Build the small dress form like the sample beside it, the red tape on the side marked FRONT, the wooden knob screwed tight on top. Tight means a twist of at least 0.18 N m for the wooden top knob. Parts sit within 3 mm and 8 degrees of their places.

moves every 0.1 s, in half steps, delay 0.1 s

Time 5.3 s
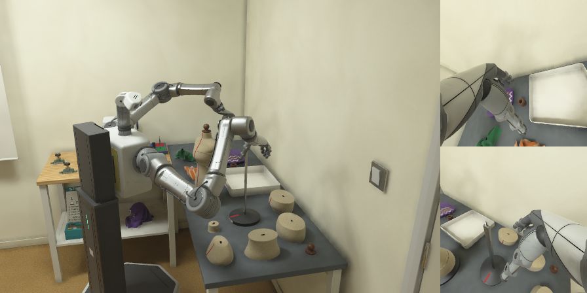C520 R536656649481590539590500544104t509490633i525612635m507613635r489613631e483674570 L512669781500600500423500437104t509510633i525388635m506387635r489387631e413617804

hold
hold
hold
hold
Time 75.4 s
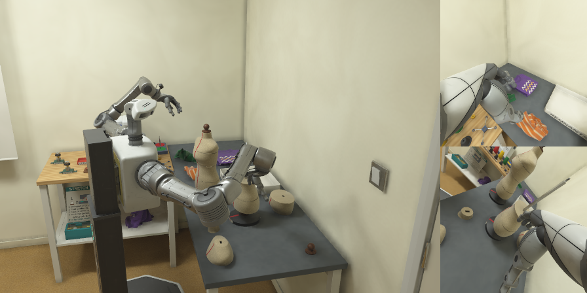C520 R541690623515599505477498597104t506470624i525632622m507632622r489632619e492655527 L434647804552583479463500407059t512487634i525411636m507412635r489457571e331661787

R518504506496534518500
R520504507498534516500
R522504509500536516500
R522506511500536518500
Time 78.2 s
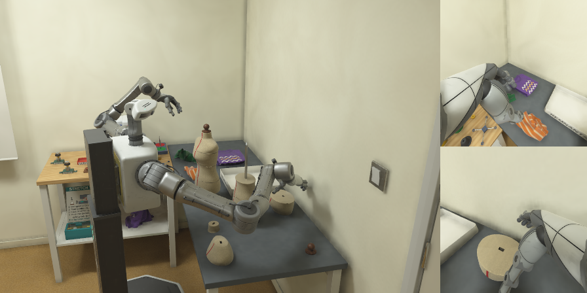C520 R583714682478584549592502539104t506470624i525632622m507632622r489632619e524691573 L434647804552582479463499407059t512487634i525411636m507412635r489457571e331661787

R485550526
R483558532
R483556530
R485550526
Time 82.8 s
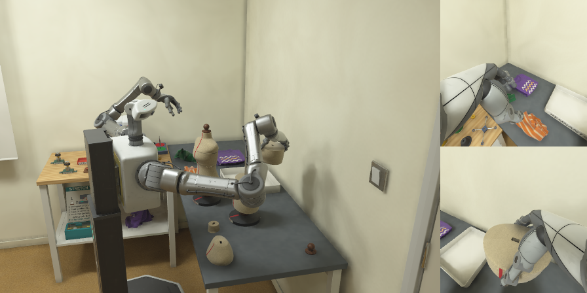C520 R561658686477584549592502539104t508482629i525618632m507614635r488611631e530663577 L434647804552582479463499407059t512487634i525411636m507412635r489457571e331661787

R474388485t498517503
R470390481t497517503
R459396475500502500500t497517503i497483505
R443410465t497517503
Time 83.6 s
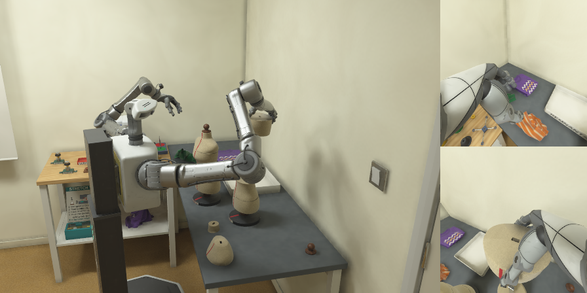C520 R541622676478584550593502537104t508482629i525618632m507614635r489612631e526641575 L434647804552582479463499407059t512487634i525411636m507412635r489457571e331661787

R443526465t497517503
R465520479t497518503m501489501
Rt497518503i497484505
R496502496t497517503
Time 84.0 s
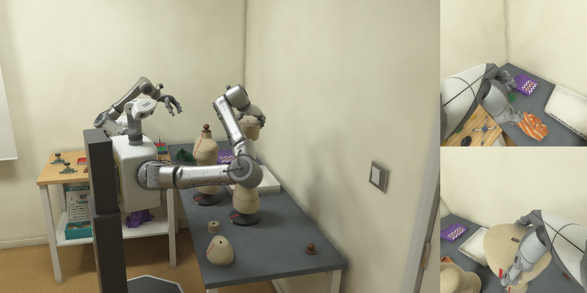C520 R529626669479584550593501536104t508482629i525618632m507614635r488611631e523642566 L434647804552582479463499407059t512487634i525411636m507412635r489457571e331661787

Rt497517503
Rt497517503
R498500496504500500500t497517503
R498506496508502500500t497517503
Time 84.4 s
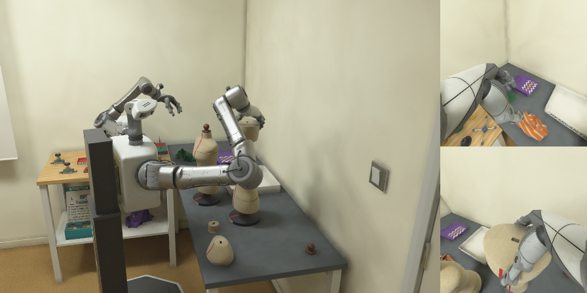C520 R529626669478584550593502537104t508482629i525619632m507614635r488611631e523642566 L434647804552582479463499407059t512487634i525411636m507412635r489457571e331661787

R498510496510502502500t497517503
R500512496t496517503
R498510496t496517503
R498508496t496517503
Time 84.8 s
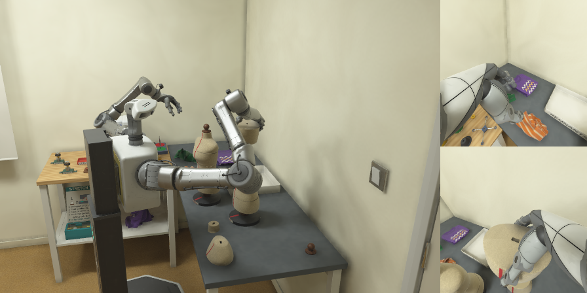C520 R529629669478581554593501536104t508482629i525619632m507614635r488611631e522645563 L434647804552582479463499407059t512487634i525411636m507412635r489457571e331661787

R498508498t496517503
R498510498t496517503
R498510498t496517503r502494501
R500508496t496517503
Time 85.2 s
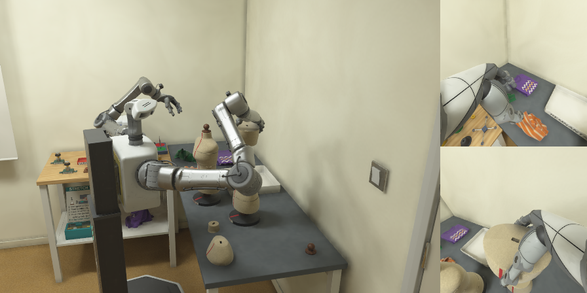C520 R529631669478581554593501536104t508482629i525619632m507614635r488611631e522646562 L434647804552582479463499407059t512487634i525411636m507412635r489457571e331661787

R500508496t496517503
R498510496t496517503
R498510496t496517503
R498510498t496517503
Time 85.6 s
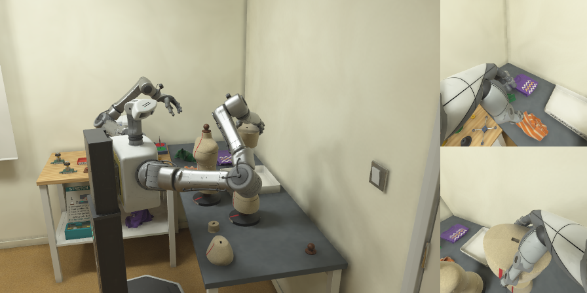C520 R529633669478581554593501536104t508482629i525619632m507614635r489611631e522648561 L434647804552582479463499407059t512487634i525411636m507412635r489457571e331661787

R498508498t496517503
R498508498t496517503
R498508496t496517503i497484505
R498510496t496517503
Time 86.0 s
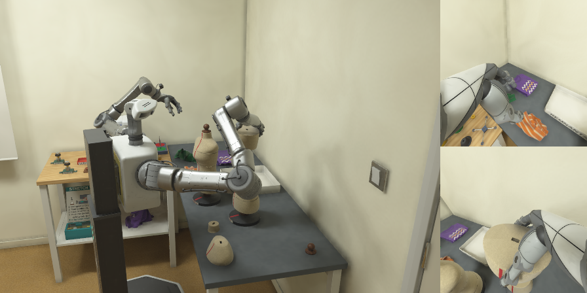C520 R529636669478581554593501536104t508482629i525619632m507614635r489611631e521649561 L434647804552582479463499407059t512487634i525411636m507412635r489457571e331661787

R500508496t496517503
Rt496517503
Rt496517502
Rt496517502
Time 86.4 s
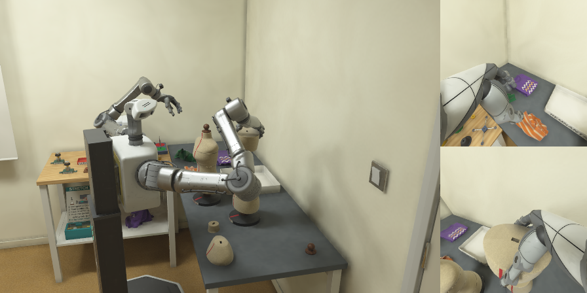C520 R529637669478581554593501536104t508482629i525619632m507614635r489611631e521650560 L434647804552582479463500407059t512487634i525411636m507412635r489457571e331661787

Rt496517502
Rt496517502
Rt496516502
R496496500t496517502
Rt496517502
Rt496517502
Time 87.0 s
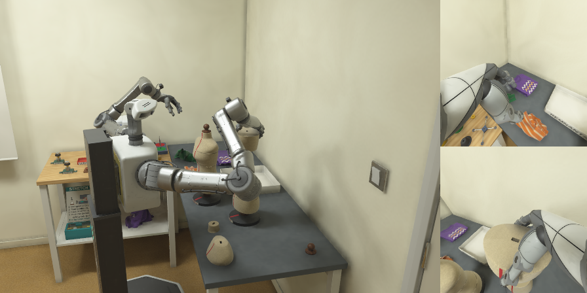C520 R529637669478581554593501536104t508483629i525619632m507614635r489611631e521650560 L434647804552583479463500407059t512487634i525411636m507412635r489457571e331661787

Rt495517502
Rt495517502
R498502500t495517502
R498526500502500500500t495517502
R498556498502500498500t495517502i496484504
R498586498t495517502
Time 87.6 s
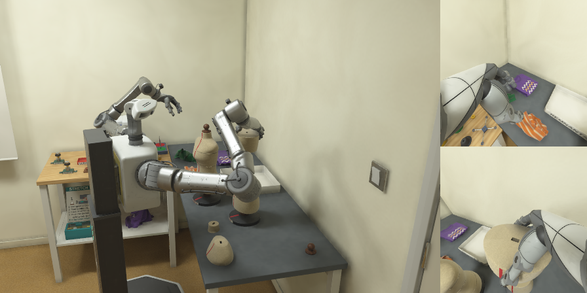C520 R529641669479581554593500536104t508483629i526619632m507614635r489611631e521651559 L434647804552582479463499407059t512487634i525411636m507412635r489457571e331661787

R498604498502500500500t495517502i496485504
R498612500t495517502i497487504r501494502
R498610500t495517502
R498596500t495517502
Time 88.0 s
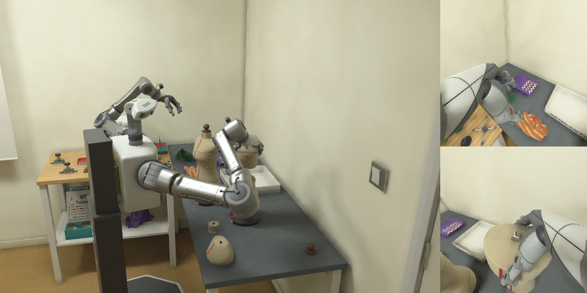C520 R529662669479581555593500536104t508483629i525618632m506614635r488612632e519663554 L434647804552582479463499407059t512487634i525411636m507412635r489457571e331661787

R498574502502498500500t495517502r501495501e496584504
R496548506502498498500t495517502e516644562
R498532502t495517502e519690614
R500520498500500502500t495517502m502489500e508642596
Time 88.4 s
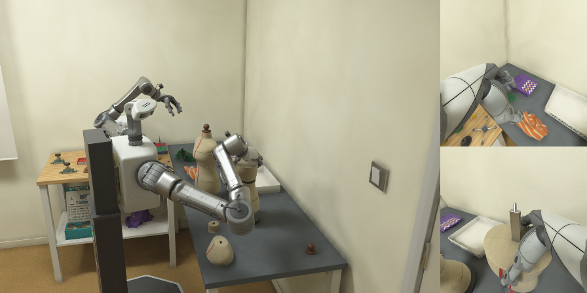C520 R529675669480581555593498536104t508483629i524618632m506614635r488612632e518682555 L434647804552582479463500407059t512487634i525411636m507412635r489457571e331661787

Rt494517502e501562546
Rt494517502
Rt494517502m502489501
R500500500t495513502i498490503m502492501r501496501
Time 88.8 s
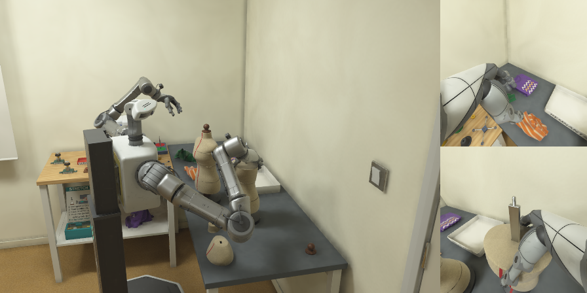C520 R529677669479581555593500536104t508483629i525618632m506614634r488612632e519699567 L434647804552582479463499407059t512487634i525411636m507412635r489457571e331661787

Rt498504501i499497501m500497500r500499500
Rt500499500i500501500m500501500r500501500
hold
R498500498t500500499i500499500m500501499r500501500
Rt500500499i500499500m500501499r500501499
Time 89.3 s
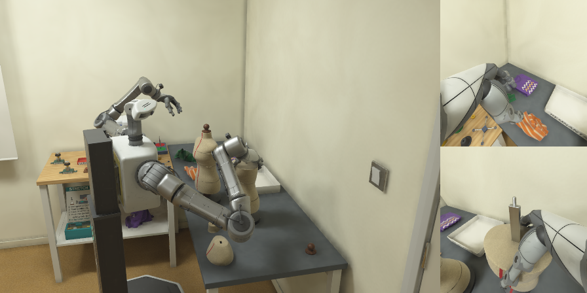C520 R529677669479581555593500536104t508480629i525622631m506616634r488613632e519699568 L434647804552582479463499407059t512487634i525411636m507412635r489457571e331661787

Rt500498498i500501498m500503498r500503498
Rt499494497i499506494m500508494r500509495
Rt499490496i500509492m500511492r501511493
Rt499490494i500510492m500512491r501512492
